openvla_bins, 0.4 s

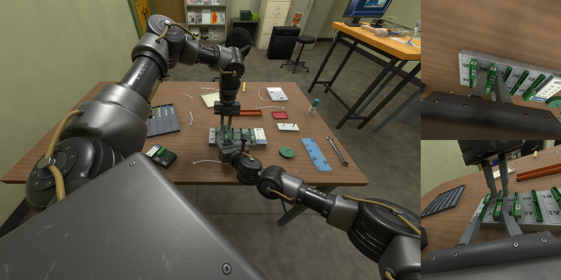R 60 8 678, -32 -45 84, 95 -15 29, 49. L 71 -59 720, -1 84 55, 100 3 -3, 20. Camera 549, 0 -67 -74

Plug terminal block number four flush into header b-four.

128 128 128 128 128 128 115 136 123 116 128 128 128 46
